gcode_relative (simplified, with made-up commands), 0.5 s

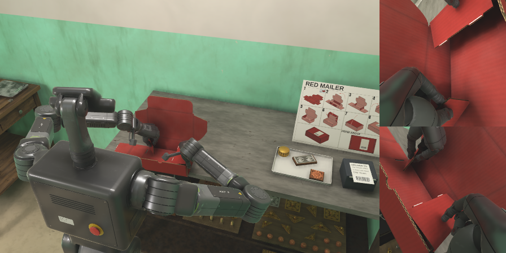R 466 -129 916, 21 1 -98, 83 53 18, 36, tips 14 13 125, 15 83 126, 6 44 72, -10 40 64, -21 39 57. L 544 73 892, 26 16 -95, -53 85 0, 0, tips 17 -40 124, 17 -51 125, 6 -45 62, -10 -43 56, -22 -42 50. Base. Camera -594 -537 1944, 75 28 -60, 33 -95 -3

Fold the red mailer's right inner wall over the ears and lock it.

T1 G91 G1 X0.3 Y-0.4 Z0.1 A0.2 B-0.2 C0.8 S47.5
T1 M100 (thumb) -0.1 3.4 -0.6
T1 M100 (index) -0.9 -2.9 -0.7
T1 M100 (ring) 0.0 -0.1 -0.9
